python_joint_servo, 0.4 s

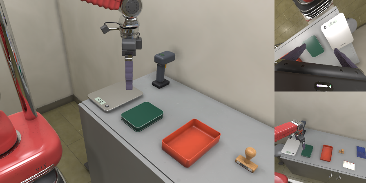R joints -69 14 97 0 70 19, 206 488 169, -1 -1 -100, -76 65 0, 128. Camera 812 2 591, -64 56 -53, 66 76 0
arm.servo_j([-1.205, 0.242, 1.688, 0.005, 1.219, 0.335])
arm.gripper.move(0.128)

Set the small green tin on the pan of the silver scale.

arm.servo_j([-1.141, 0.331, 1.681, -0.005, 1.136, -0.023])
